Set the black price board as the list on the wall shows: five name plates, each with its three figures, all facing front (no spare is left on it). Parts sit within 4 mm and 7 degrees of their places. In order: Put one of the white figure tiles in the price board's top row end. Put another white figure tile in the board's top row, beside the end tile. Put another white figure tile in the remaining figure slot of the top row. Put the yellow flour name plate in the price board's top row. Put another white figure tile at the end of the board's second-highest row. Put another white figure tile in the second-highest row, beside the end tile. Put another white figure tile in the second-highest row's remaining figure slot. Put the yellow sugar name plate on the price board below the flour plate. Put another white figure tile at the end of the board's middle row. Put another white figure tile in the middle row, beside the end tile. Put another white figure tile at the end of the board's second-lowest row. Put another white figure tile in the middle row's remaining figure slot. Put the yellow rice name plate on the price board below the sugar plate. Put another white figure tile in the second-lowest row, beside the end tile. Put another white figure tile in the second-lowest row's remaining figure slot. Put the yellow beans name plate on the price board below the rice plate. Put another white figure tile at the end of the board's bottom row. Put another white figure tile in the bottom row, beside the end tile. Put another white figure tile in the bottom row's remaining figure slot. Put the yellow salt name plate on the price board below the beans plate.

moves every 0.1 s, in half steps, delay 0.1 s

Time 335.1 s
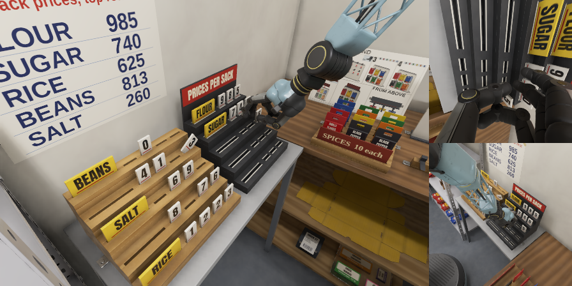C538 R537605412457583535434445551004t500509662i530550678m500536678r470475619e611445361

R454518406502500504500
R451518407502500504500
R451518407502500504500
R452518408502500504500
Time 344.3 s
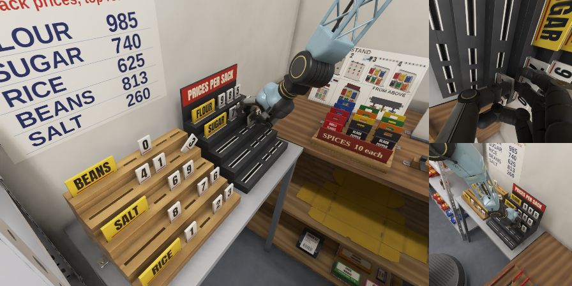C538 R536609427463582544431444545000t500507665i530550678m500529679r470475619e605450364

R504506508486498512500
R505510506490500510500
R504510505494500505500
R499508502
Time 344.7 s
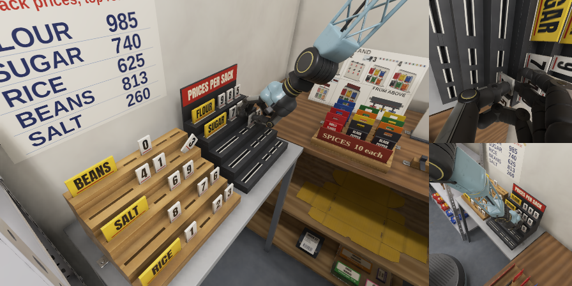C538 R537611428457582536435443550000t500507665i530550678m500529679r470475619e616456367

R499502502499500502500
hold
hold
hold
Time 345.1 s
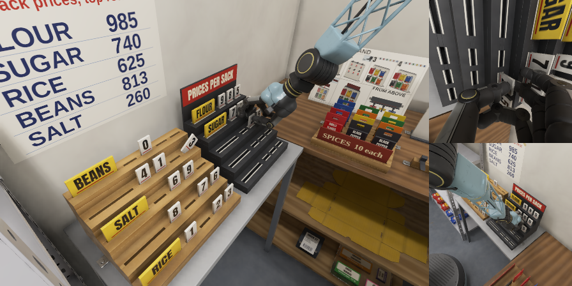C538 R537611429456582535435443551000t500507665i530550678m500529679r470475619e617456368

hold
Rt500503497m500504500
Rt500504495
Rt500505495m500504500
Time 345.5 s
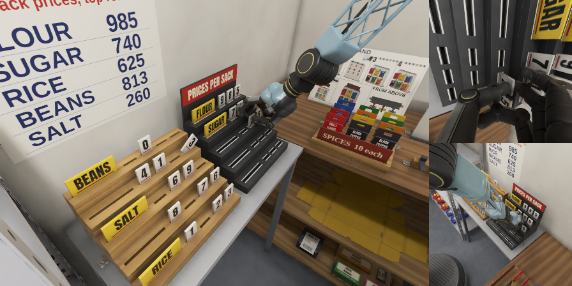C538 R537612429456582535435443551000t500508664i530550678m500531679r470475619e617457368

Rt500505496m500504500
Rt500501500
Rt500499501m500502500
Rt500498502
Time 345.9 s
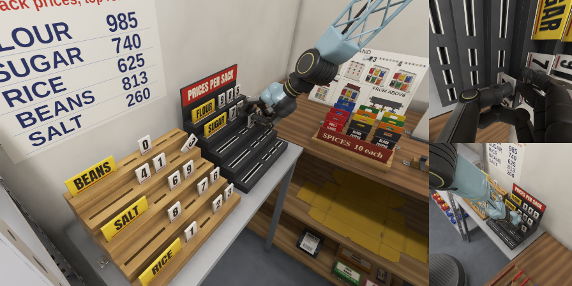C538 R537612429456582535435443551000t500512661i530550678m500535680r470475619e617457368

Rm500502499
Rm500501499
Rt500499501
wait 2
R500486500m500501500
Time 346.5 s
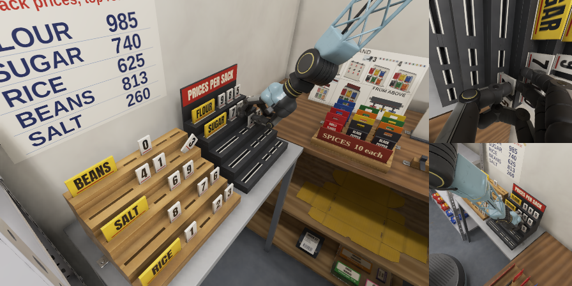C538 R537612429456582535435443551003t500510663i530550678m500536679r470475619e617457368

R498472499
R496454495
R489444489499500502500
R465446470490500510500
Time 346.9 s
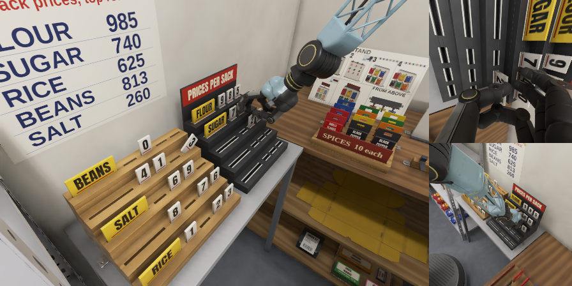C538 R536603428456582535435443551003t500510663i530550678m500536679r470475619e617450364

R441458449481500518500
R426472438477500523500
R419482435476500524500
R418488432476502525500
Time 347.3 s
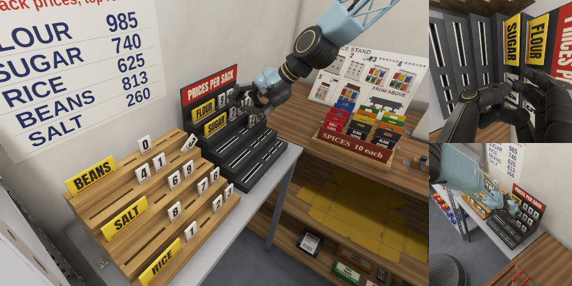C538 R519596413443579522445443561003t500510663i530550678m500536679r470475619e624452364

R420490433475502526500
R418490432475500526500
R420490433476500527500
R417492431476500527500
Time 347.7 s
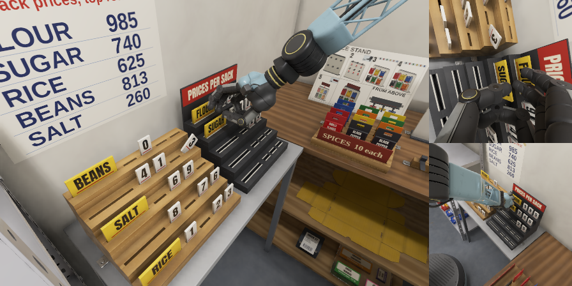C538 R504594401431572511454445570003t500510663i530550678m500536679r470475619e631464370

R423496433476502525500
R439512445477502523500
R456526459479500524500
R474532475485500519500
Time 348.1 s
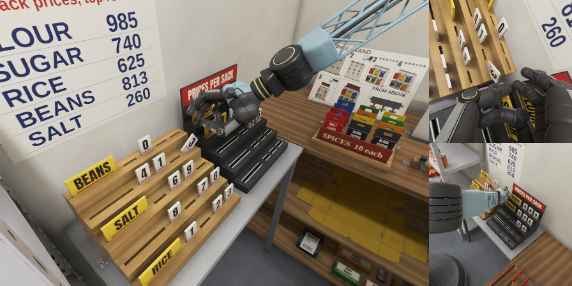C538 R490596388419559500465451580003t500510663i530550678m500536679r470475619e637484376

R487532487
R493522492
R498510496
hold
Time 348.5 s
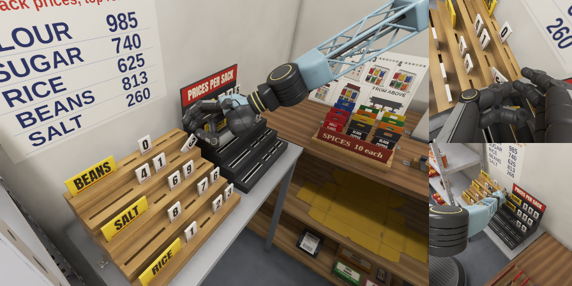C538 R488600387418557500466452581003t500510663i530550678m500536679r470475619e639494378

hold
R496508495501500498500
R495514491504500495500
R491516488
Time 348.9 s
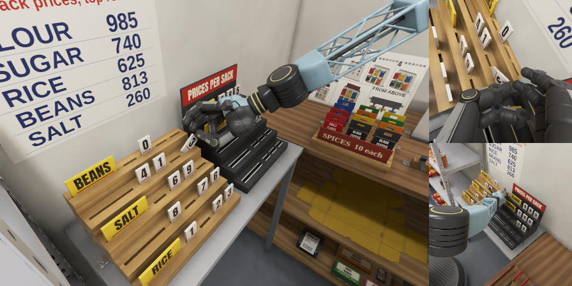C538 R488601386419558500465451580003t500510663i530550678m500536679r470475619e638494378

R490514487
R493512492
R492510497
hold
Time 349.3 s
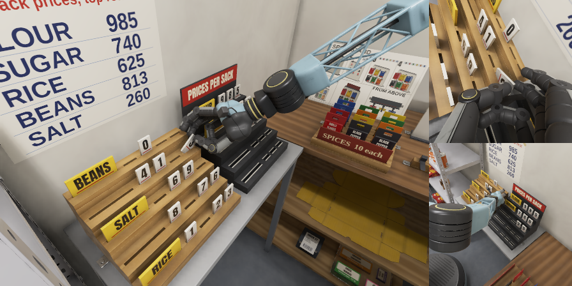C538 R486604384419559501465451580003t500510663i530550678m500536679r470475619e635495379

hold
R500500500
hold
Ri500493500m500495500
Rm500496501
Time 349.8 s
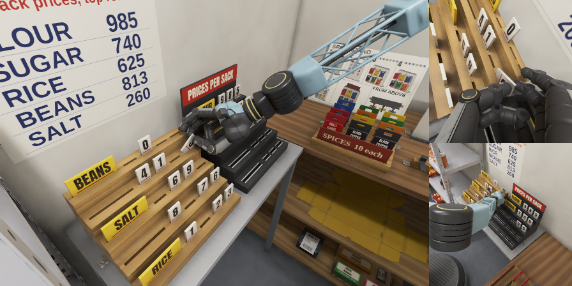C538 R486604384419559501465451580003t500510663i530549679m500536679r470475619e635495379

Ri500493500
Ri500494500m500496501
Ri500494500m500495500
Ri500494500m500494500
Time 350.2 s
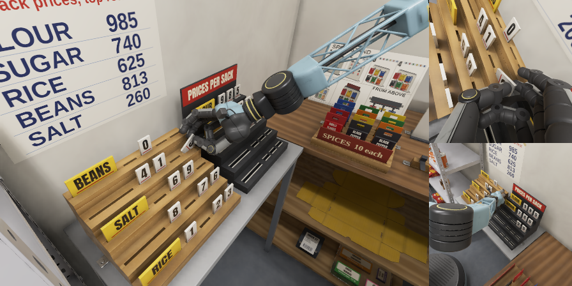C538 R486604384419559501465451580000t500510663i530541679m500531680r470475619e635495379

Rt500499501i500494500m500493499
Rt500498502i500494500
Rt500497502m500494498
Rt500497502
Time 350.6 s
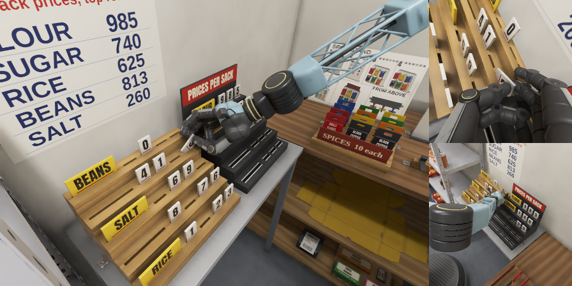C538 R486604384419559501465451580000t500509663i530535679m500529680r470475619e635495379

Rt500497502
hold
hold
R498494499
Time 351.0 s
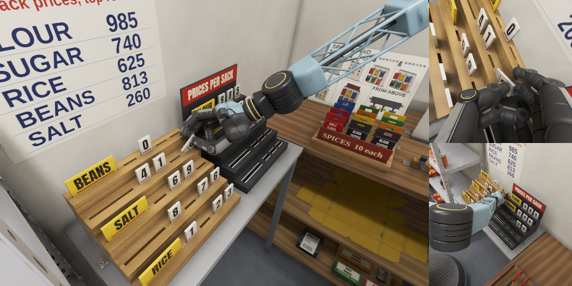C538 R486604384419559501465451580000t500506665i530533679m500529679r470475619e635495379

R497488500
R498480499
R501472498
R504464498
